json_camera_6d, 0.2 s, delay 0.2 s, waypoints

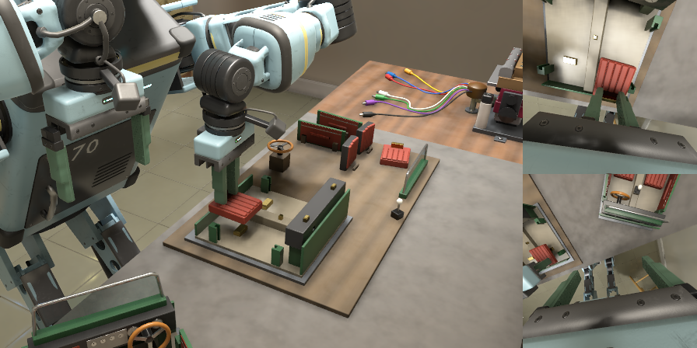R -199 -3 724, -2 86 51, -62 39 -68, 110. L -59 30 958, -2 85 52, -48 45 -75, 25. Base. Camera 609, 2 -86 -51
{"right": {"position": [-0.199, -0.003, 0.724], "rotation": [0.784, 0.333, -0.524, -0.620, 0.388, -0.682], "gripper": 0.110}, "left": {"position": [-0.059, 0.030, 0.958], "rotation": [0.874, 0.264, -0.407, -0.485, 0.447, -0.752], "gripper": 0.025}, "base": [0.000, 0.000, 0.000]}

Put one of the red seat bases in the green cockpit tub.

{"right": {"position": [-0.199, -0.003, 0.724], "rotation": [0.784, 0.333, -0.524, -0.620, 0.388, -0.682], "gripper": 0.110}, "left": {"position": [-0.057, 0.034, 0.957], "rotation": [0.888, 0.254, -0.384, -0.460, 0.443, -0.769], "gripper": 0.000}, "base": [0.000, 0.000, -0.001]}
